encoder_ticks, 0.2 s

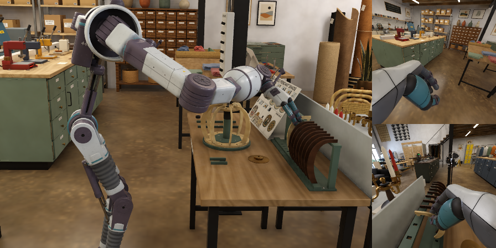R joints 65 52 -56 97 14 -108 145, 760 -502 1008, 53 -25 -81, -31 -95 9, 1, tips 22 50 153, 31 70 155, 7 73 155. L joints 95 107 -100 130 28 -91 162, 403 721 1061, 52 33 -79, 47 -88 -5, 14, tips 22 -41 153, 34 -75 155, 9 -75 154. Torso joints 531. Base. Camera -136 -1840 1437, 28 92 -29, 96 -28 2
2788,2642,1412,3154,2210,818,3703,1,22,50,153,31,70,155,7,73,155,3130,3263,905,3524,2370,1012,3895,14,22,-41,153,34,-75,155,9,-75,154,531,0,0,2048

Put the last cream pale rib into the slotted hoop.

2796,2646,1405,3155,2217,816,3703,0,21,55,151,30,63,152,7,70,154,3128,3262,902,3523,2370,1012,3896,13,22,-41,153,33,-75,155,8,-74,154,532,0,0,2048
